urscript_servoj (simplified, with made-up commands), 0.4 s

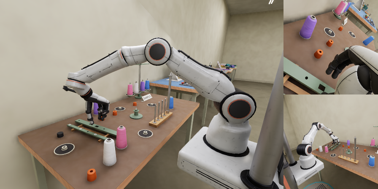R joints -28 52 64 -64 94 90, 717 203 70, 0 1 -100, 21 -98 -1, 51, tips 21 30 177, 34 103 178, 9 103 178, -14 57 94, -31 56 84. Torso joints 438. Base. Camera -11 640 458, 62 -73 -27, -76 -65 3
servoj([-0.4929, 0.9038, 1.1164, -1.1153, 1.6342, 1.5699])
rq_move(160)
set_thumb([0.021, 0.030, 0.177])
set_index([0.034, 0.103, 0.178])
set_middle([0.009, 0.103, 0.178])
set_ring([-0.014, 0.057, 0.094])
set_little([-0.031, 0.056, 0.084])
set_torso([0.438])
set_base([0.000, 0.000, 0.0000])

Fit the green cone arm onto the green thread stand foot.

servoj([-0.4980, 0.9524, 1.1359, -1.1058, 1.5591, 1.6391])
rq_move(159)
set_ring([-0.014, 0.057, 0.093])
set_little([-0.030, 0.056, 0.084])
